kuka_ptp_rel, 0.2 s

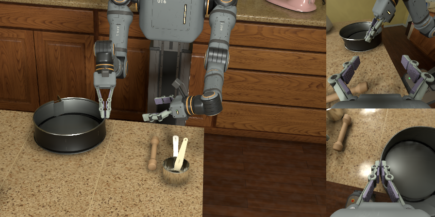R joints 27 -1 107 6 -95 -8, 629 -186 78, 62 12 -78, 18 -98 0, 2. L joints 59 -4 36 69 -102 91, 612 -34 102, -24 -91 -34, -97 26 0, 106. Torso joints 702. Camera 2084 86 1021, -85 -4 -53, -8 100 5

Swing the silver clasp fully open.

R: PTP_REL {A1 -1.27, A2 6.59, A3 1.83, A4 11.54, A5 -1.17, A6 -3.39}
R: GRIP(0.1)
